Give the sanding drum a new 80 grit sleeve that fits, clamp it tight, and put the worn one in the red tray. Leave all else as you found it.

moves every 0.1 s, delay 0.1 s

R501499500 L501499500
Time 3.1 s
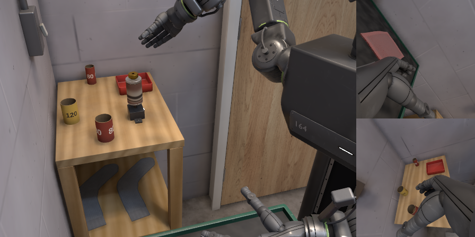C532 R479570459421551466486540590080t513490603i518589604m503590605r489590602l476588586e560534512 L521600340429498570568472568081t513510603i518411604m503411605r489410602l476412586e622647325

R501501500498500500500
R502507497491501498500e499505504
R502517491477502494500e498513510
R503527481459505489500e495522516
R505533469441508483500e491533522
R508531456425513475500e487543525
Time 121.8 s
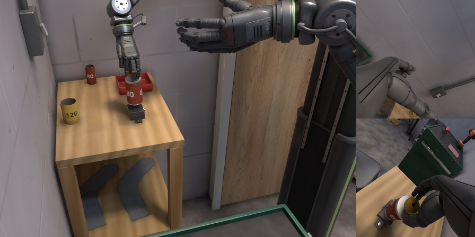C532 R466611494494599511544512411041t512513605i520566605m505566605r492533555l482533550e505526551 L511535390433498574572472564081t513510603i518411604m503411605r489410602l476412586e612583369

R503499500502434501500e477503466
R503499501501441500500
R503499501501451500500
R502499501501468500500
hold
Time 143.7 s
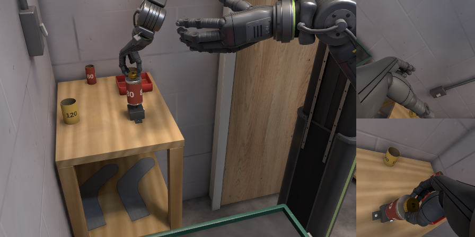C532 R465612494512599493413514547028t512518604i521559605m505559605r491535547l482535543e503527548 L512535390433498575572472564081t513510603i518411604m503411605r489410602l476412586e612583369

R502499498500441500500t500495500i500506500m500506500r500500501l500500501
R502499499500431500500t500494500
R502499500500428500500t500496500r500499505l500498504
R501498499499433500500m500502500r500499504l500499503
R500498499499439501500i499501500l501499505
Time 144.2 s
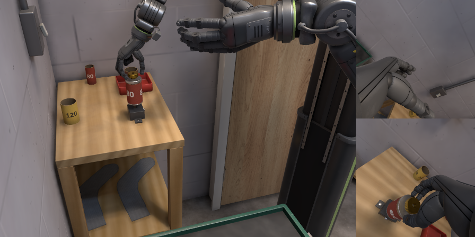C532 R466612494514599507411516458040t513512604i521565605m505565605r491534550l481534545e512524558 L512535390433498575572472564081t513510603i518411604m503411605r489410602l476412586e612583369

R500498498498444501500r500500502
R501498499499445501500l501499502e492497495
R501498499499445500500r500500502l500500501
R501498499499441500500r500500502l500500501
R502499499499435500500l500500501
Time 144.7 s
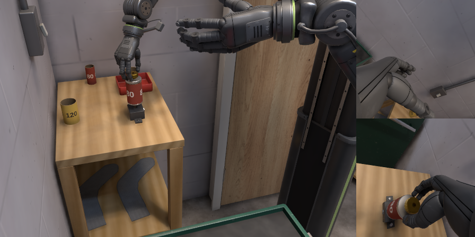C532 R466612494505599515464515408041t513512604i520566605m505566605r492534554l482533549e510524556 L512535390433498575572472564081t513510603i518411604m503411605r489410602l476412586e612583369

R503498498499430500500
R503498498499427499500r500500501
R504498498499426499500e474506465
R504499499500426499500e475504463
R503498500500433499500e479501466
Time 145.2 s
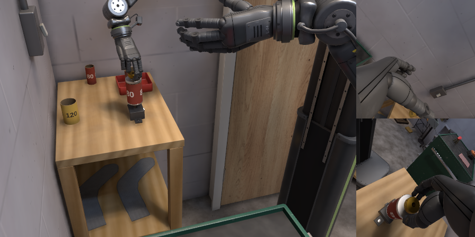C532 R465612494491599512560515421041t513512604i520566605m505566605r492534555l482533550e501526546 L511535390433498574572472564081t513510603i518411604m503411605r489410602l476412586e612583369

R502499501501444500500
R502499501501461500500
R502499501501478500500
hold
hold
